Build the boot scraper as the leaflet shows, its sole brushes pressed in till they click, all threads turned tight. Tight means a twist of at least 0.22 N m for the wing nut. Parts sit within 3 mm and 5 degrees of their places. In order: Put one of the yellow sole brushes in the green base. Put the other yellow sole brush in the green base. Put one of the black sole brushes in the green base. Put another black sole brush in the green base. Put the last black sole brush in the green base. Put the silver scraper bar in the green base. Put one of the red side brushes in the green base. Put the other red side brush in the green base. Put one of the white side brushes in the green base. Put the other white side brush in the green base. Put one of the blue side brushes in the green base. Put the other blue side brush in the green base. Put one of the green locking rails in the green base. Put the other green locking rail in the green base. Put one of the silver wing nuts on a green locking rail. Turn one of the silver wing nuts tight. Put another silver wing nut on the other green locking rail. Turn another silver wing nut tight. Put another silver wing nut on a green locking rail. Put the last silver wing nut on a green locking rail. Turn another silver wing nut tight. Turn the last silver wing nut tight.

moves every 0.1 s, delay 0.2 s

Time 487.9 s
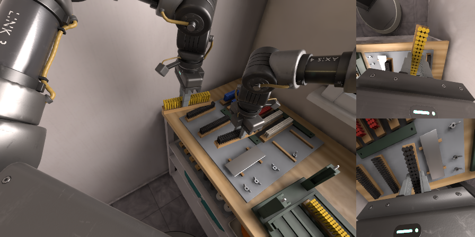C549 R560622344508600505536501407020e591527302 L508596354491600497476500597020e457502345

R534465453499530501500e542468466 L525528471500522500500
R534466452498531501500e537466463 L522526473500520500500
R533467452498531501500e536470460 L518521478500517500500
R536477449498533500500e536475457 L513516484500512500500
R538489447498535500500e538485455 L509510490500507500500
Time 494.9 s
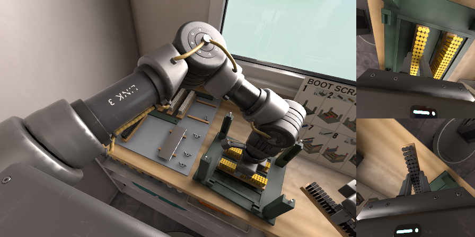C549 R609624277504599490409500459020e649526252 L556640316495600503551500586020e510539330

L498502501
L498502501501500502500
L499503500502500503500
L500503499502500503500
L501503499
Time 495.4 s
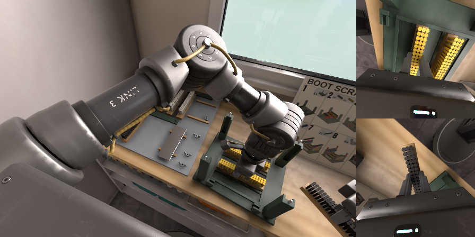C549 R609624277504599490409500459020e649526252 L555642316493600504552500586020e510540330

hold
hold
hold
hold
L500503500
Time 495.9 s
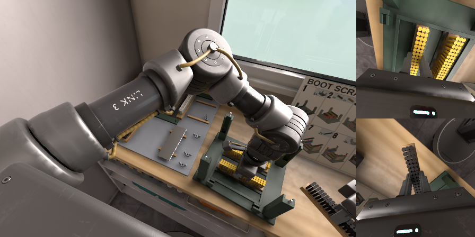C549 R609624277504599490409500459020e649526252 L556643316491599505551500586020e512541328

L500504500
L500507500
L500510500e500510502
L500511500e499515503
Le499515503
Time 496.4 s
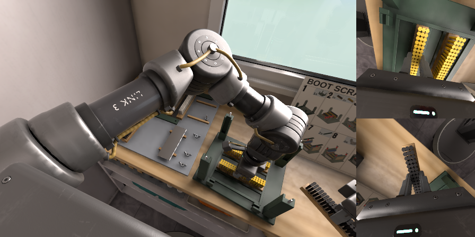C549 R609624277504599490409500459020e649526252 L556643316491599506551500586020e513541328

L500508500
L500504500
L500501500
L500498500
L500497500
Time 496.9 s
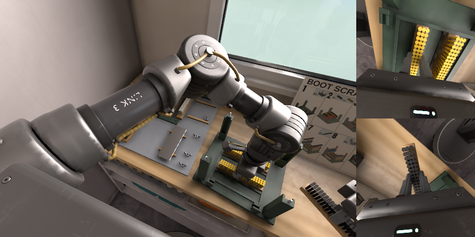C549 R609625277504599490409500459020e649526252 L556643316491599506551500586020e512544329

hold
hold
L500497500500500500510
L500497500500500500508
hold
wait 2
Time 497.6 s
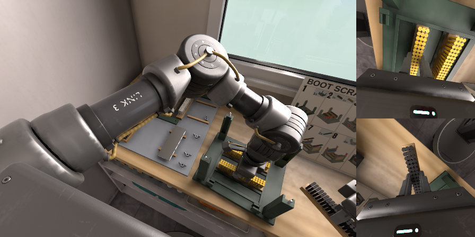C549 R609624277504599490409500459020e649526252 L555643316491599506551500586027e511544329

hold
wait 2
R499495500 L499494499
R499489500 L500485499
R500479500 L500472500
R500471500 L499461500
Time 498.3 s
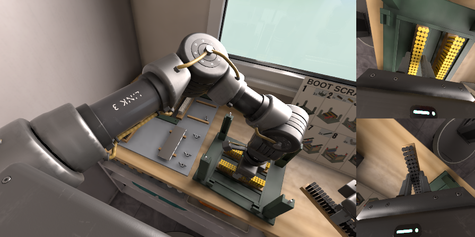C549 R609624277504599490409500459020e649526252 L555642316491599506551500586028e511543329

R498465501 L499454500e493464500
R495463504500498500500 L499452500e494454494
R490466509500496500500 L498452501e492456494
R485473514500494500500 L494455503499498500511e488463498
R480482521500492500500 L484464508499494500500e480467504
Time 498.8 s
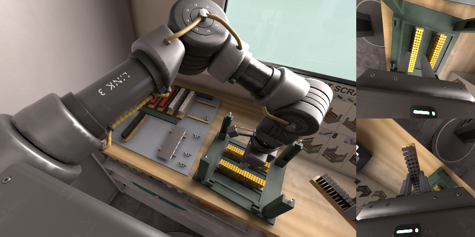C549 R608609278504599491409500458020e648516247 L555622316491599506551499586028e509527329

R475489527500490500500 L473474515499490500500e472473511
R470495530500489500500 L461485522498485500500e461485523
R468498532500488500500 L452494527497482500500e453495531
R467500534500487500500 L446498530497480501500e448500532
R467500534501487500500 L444500531498479501500e445502529
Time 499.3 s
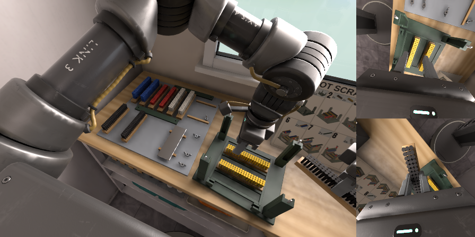C549 R597600289505599491417500444020e637507260 L545605322491600503539501592039e495511333

R467500533501487500500 L444502530498478501500e445496521
R467499533501487500500 L444504530498478502500e446495516
R468499532500487500500 L446507529498479502500e449502514
R468500532500487500500 L446512529498480502500e449510514
R469503532500488500500 L446515530498480503500e451513512
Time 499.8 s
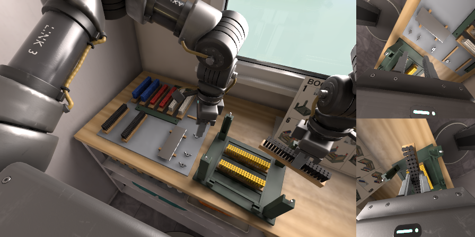C549 R580600306508599493432500426020e621506278 L516605337490599495501505600039e467510346

R473508528500489500500 L445516530498480503500e453514509
R483522517 L446516529498479503500e454514506
R494536506501498500500 L447515528498479503500e458514503
R500545501 L448514529498480504500
R502545500 L448514529499480505500
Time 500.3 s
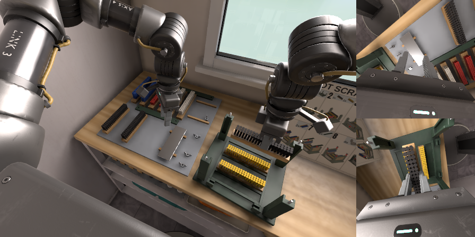C549 R566604320509599494448499415020e604509291 L488613353489599487464508593039e441516351

R501543499e500529510 L448515529499480505500
R500539499e497526509 L447516529499480505500
R499534500 L446515529499480505500
R500528500 L446515529499481505500
R500523499 L447515529499481505500
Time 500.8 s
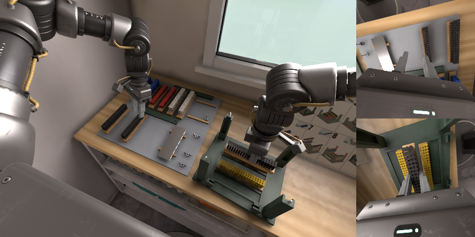C549 R566627321509599494448500415020e603525297 L459621368488597480432507573039e423524351

R501518499 L449515528499481506500
R500511500 L459517523499485505500
R500507500 L471518517500489504500
L486513509
L496504503
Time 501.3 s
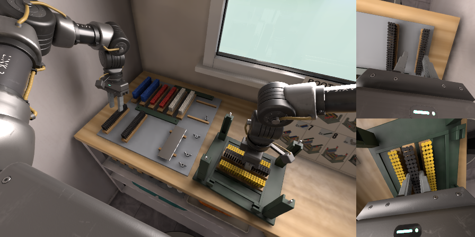C549 R566639321509599495448500415020e603534299 L433629382488595472411502546039e418533352

hold
L500499499500500500500
L500500500
hold
R500500500
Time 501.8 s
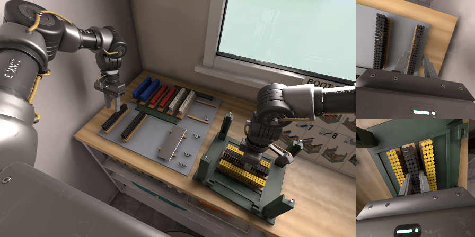C549 R566639321509599495448500415020e602535300 L429632385487595472409500542039e419537353

R500499500502499503500 L501501499
R500499500503499505500 L500504498
R500501500 L500508496
R500503499501500502500 L499512495
R500504500 L498519494500501500500
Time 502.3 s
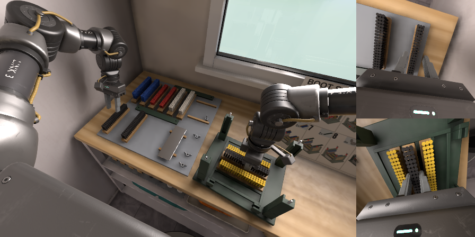C549 R566639321506600497448500414020e606535298 L429633384487595472409500542039e419537353

R500504500 L497523493
R501503499 L498521494
R502502498 L498517495
R502502499499500498500 L499510497
R500503500498500497500 L499503498
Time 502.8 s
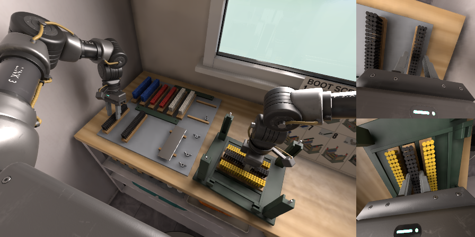C549 R566641321504600498449500414020e607537298 L428643381487595472410500543039e417543353

R499503501498500497500
R499503500
R500502500
hold
hold
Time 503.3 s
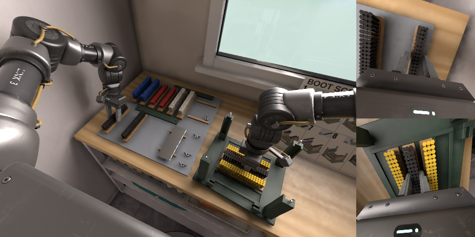C549 R566643321507600495449500414020e604538299 L427645380487595472410500543039e417544353

L500500500500500500461
hold
hold
hold
hold
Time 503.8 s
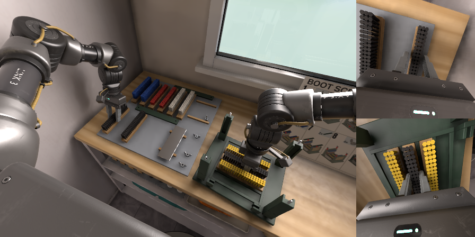C549 R566643321507600495449500414020e604538299 L427645380487595472410500543031e417544353

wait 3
R500501500
R500503500
R500506500
R500508500
R500509500
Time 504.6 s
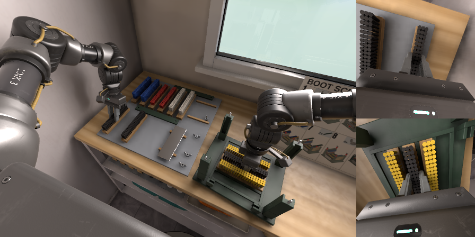C549 R566643321507600495449500414020e604538300 L427645380487595472410500543020e417544353

R500509500
R500506500
R500503500
R500499500e501496499
R500496500
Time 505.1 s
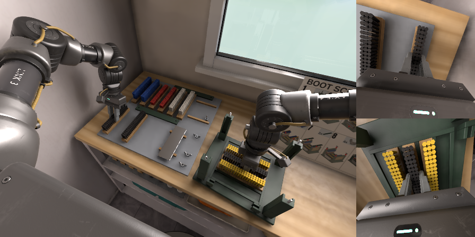C549 R566644321508600495449500414020e603539300 L428645381487595472410500543020e417544353

hold
hold
hold
R500496500500500500510
R500496500500500500508
hold
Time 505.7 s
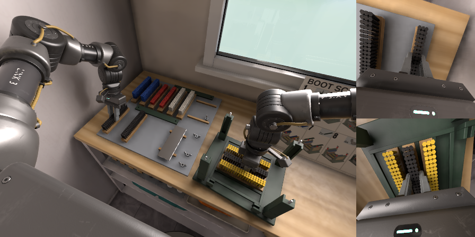C549 R566643321508600495449500414020e603538300 L427645380487595472410500543020e416544352

hold
hold
hold
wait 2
R500497500 L500492500
R500493500 L500483500
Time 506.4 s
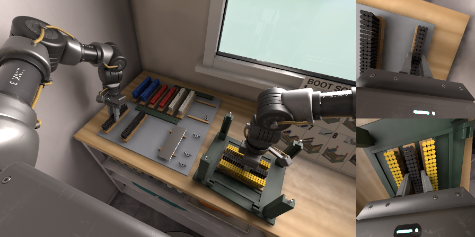C549 R566643321508600495449500414028e603537300 L427645380487595472410500543020e416544353

R500487500 L502470500500501500500
R500482499 L505462498499504498500
R501476499 L515460495499512495500
R500472499 L525465491498522492500
R500469500 L537472488497533488500e509475499
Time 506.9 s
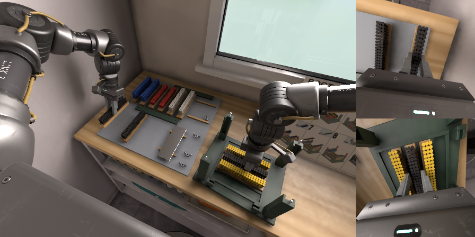C549 R566636321508600495449500414028e604533299 L429632380488595472412502547020e414537351

R500468500 L547478486496541485500
R501468500e501474492 L552481484496546484500
R501468500e501474491 L554481484497547483500
R500468500e501475491 L554481484498547482500
R500468500e502477491 L554481484499548482500
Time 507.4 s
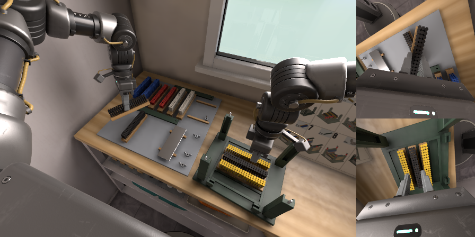C549 R566620321508600495449500414028e605521295 L451619373492596474464522591020e418525350

R502470498e504478489 L553482484499548483500
R508475496500501501500 L554482484500547484500e523489501
R520485491501503501500 L554481484501547484500e522493501
R531495486501506501500 L553481484502547484500e524491500
R536500483501507501500 L554481483502548484500e528487498
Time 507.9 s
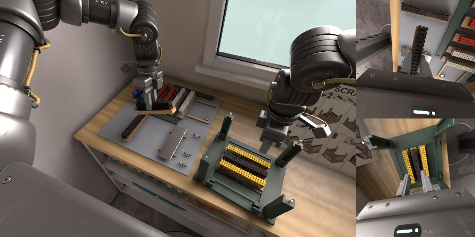C549 R568605320507600496448500415028e607510290 L480610365500597476552520583020e430517351

R537500482501507502500 L555481484503549484500e531484496
R537500482502506502500 L553482484504548484500e532484494
R537500483502506501500 L552482484505547484500
R536500483501506501500 L552481484506547485500
R536501483500506501500 L553483484507548485500
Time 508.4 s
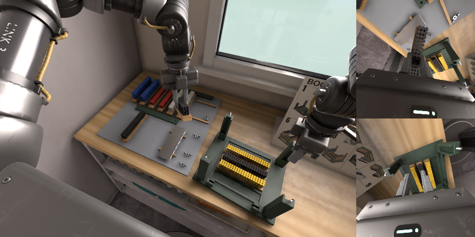C549 R587605311504600498438501422028e624510277 L507600357508597478599495511020e445510349

R534506484501506501500 L553488484507547485500
R532512485501506501500e523510474 L553494484508547485500
R529520486501505501500e520514479 L553500484509548486500
R525524489501505501500 L553504485509547486500
R521525490500504501500 L553507485510547486500
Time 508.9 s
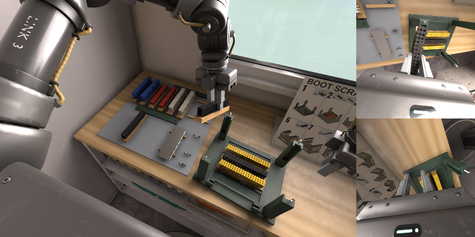C549 R605608303501600499430501429028e639513262 L536594349516597481567475430020e464504345

R517521492500503500500 L552509485511547486500e542502482
R512514494500502500500 L552509485512547487500
R507508496 L549511485512544488500
L542519487511537489500e532521491
R500501500 L531530491509529491500e524532500
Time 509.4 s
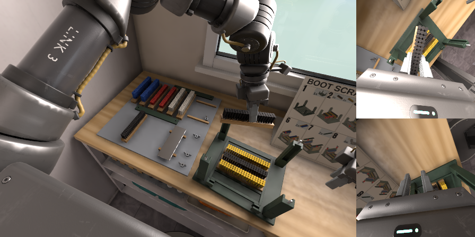C549 R614619299500600500426500433028e646522255 L563598341522596483485486402020e486505336

L519544496505518494500e517542507
L509554499502509497500e513547509
L502556501e508548510
L500553500501500500500e506544507
L499545499e504540505
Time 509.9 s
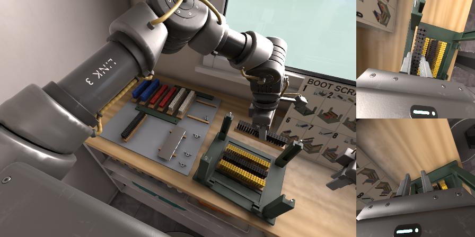C549 R615619298500600500426500433028e647522254 L576618337526595483448499414020e499522335

L499536499e502534504
L499524501
L499514501
L499506500
hold
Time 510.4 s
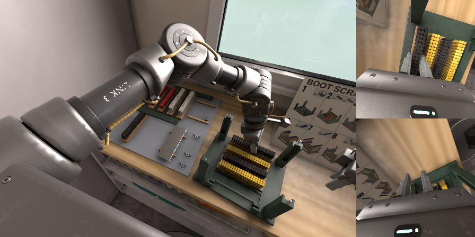C549 R615620298500600500426500433028e647523255 L576638337526595484449500414020e501542337

hold
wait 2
L499501500501500502500
L498502500502501503500
L499503500502501503500e505506497
L500503500501500502500
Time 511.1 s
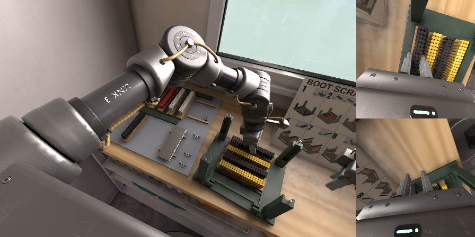C549 R615620298500600500426500433028e647523255 L576640337526595484449500414020e502543337

L500505500
L500504500
L501503499
L502502498500500499500
L501502499499500498500
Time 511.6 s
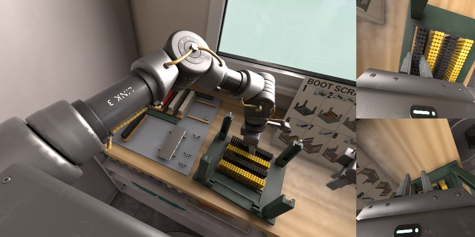C549 R615619298500600500426500433028e647522255 L575641337522596486448499414020e504545336

L499503500498500497500
L499503500498500497500
L499503500
hold
hold
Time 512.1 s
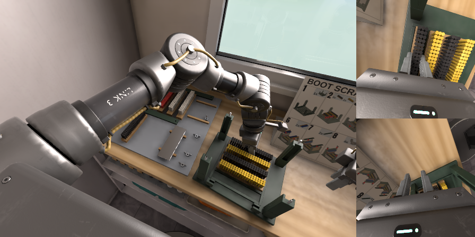C549 R615619298500600500426500433028e647523255 L576643337526595484448500414020e502547337

L500502500
L500504500
L499507500
L499510499
L500511499
L500511499
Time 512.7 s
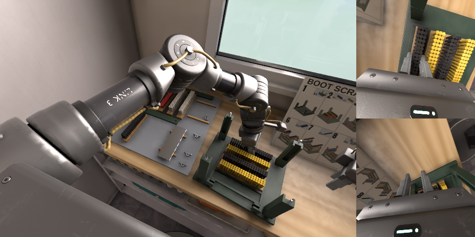C549 R615619299500600500426500433028e647523255 L576643337527595484448500414020e502548338

L500508499
L500505499
L500501499
L500498499
hold
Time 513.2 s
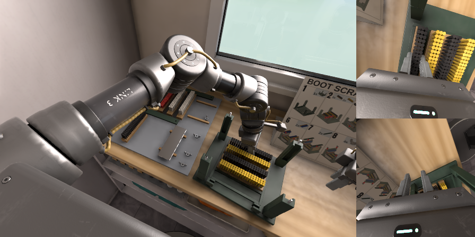C549 R615619299500600500426500433028e647523255 L576643337527595484448500414020e502548338

hold
L500498499499500500510
L500498499499500500508
hold
L499499500500500501500
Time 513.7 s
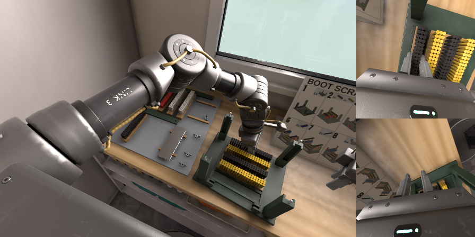C549 R615619298500600500426500433028e647522255 L575643337527595484448500414020e501547338

hold
hold
hold
L500494500
L500485500
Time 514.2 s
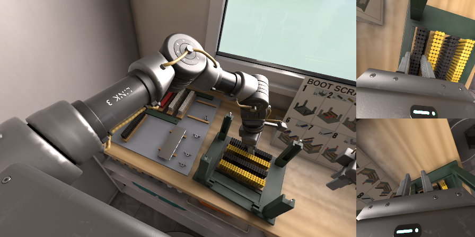C549 R615619298500600500426500433028e647522255 L575643337526595483448499414028e502547337

L500471500
L500459500
L500452500
L499450500
L499449500
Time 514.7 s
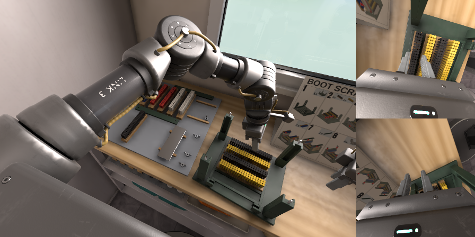C549 R615619298500600500426500433028e647522255 L576629337526595484448500414028e500539338

L498451500499498500511
L489461503497488503500
L478474506494477506500
L467485510491465508500
L458493512490457510500
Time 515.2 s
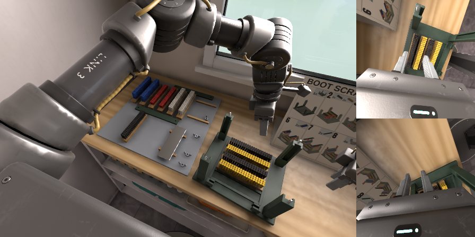C549 R615619299500600500426500433028e646523255 L572606338526595484459496409039e495522339

L454498513489453511500
L454499512489451512500
L455500512490451512500
L456501512491451511500
L456503512492451511500e466504511
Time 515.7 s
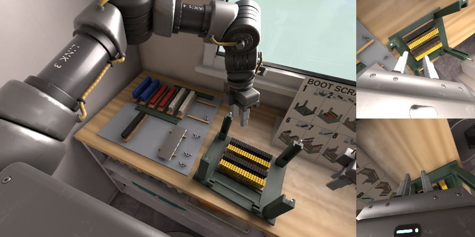C549 R615619298500600500426500433028e647523255 L551603344520597485539478410039e478523347

L455505513492451511500e466498508
L454507513492451511500e466496506
L456509512493452510500e466498505
L456512512494451510500e466503505
L455513512495450510500e467502503
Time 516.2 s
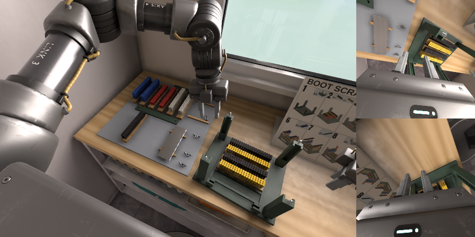C549 R615619298500600500426500433028e647523255 L527605350514598486596483478039e459524353

L454515512495450510500e468503502
L455514512495451510500e469505501
L455514512496450510500e470505500
L455515513497450510500e470505499
L456514513498451509500e471506498
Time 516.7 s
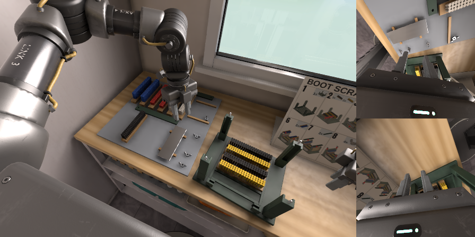C549 R615619298500600500426500433028e647523255 L503612357509599487577501563039e441526354

L456515512498451509500e470510498
L455515512498450509500e472506496
L455515512499450509500e475503495
L456514512500451509500e475506495
L456514513501450509500e472509494
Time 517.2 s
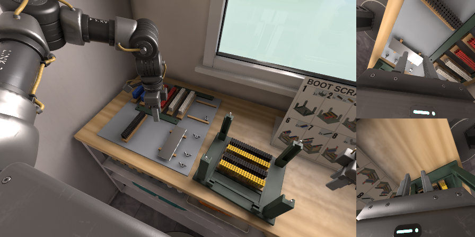C549 R615619298500600500426500433028e647522255 L480620363503599489496511599039e425529353

L455515513501450509500e474512494
L456515512501452508500e474512493
L465516510502461507500
L474518506502472505500
L487512503501485503500
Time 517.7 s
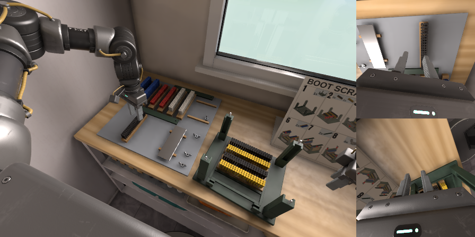C549 R615619298500600500426500433028e647522255 L457628370497599490420504560039e411534350

L496504501501495501500
hold
L501500500500500500500
hold
hold
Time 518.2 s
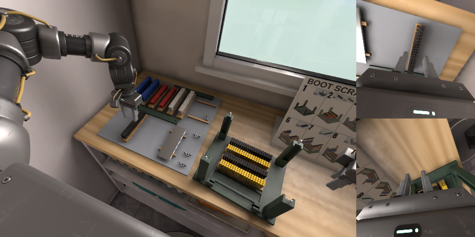C549 R615619298500600500426500433028e647522255 L452632371495599491410500543039e407538349

L500503499
L500508498
L499516497
L499523497
L499527496
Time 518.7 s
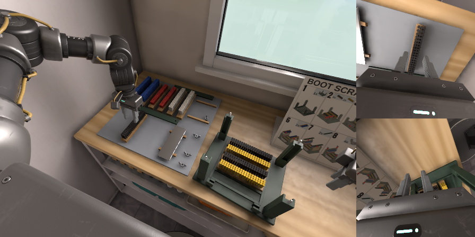C549 R615619298500600500426500433028e647522255 L452634371495599491410500543039e408539349

L499525497
L499515498
L500506499
L500500500
L500499500500500500461
